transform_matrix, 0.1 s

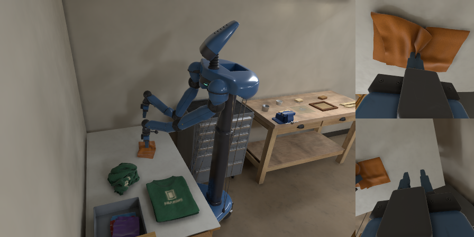R 477 -474 193, 16 -10 -98, -10 -99 9, 30. L 494 -191 40, 0 0 -100, -16 -99 0, 2. Base. Camera 669 1450 1206, -23 -85 -48, -97 25 3
right matrix: 0.982 -0.104 0.159 0.477 -0.088 -0.991 -0.104 -0.474 0.168 0.088 -0.982 0.193; gripper: 0.030
left matrix: 0.986 -0.164 -0.001 0.494 -0.164 -0.986 -0.001 -0.191 -0.001 0.001 -1.000 0.040; gripper: 0.002
base: 0.000 0.000 0.000

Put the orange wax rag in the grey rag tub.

right matrix: 0.982 -0.104 0.158 0.477 -0.088 -0.991 -0.104 -0.474 0.168 0.088 -0.982 0.192
left gripper: 0.042
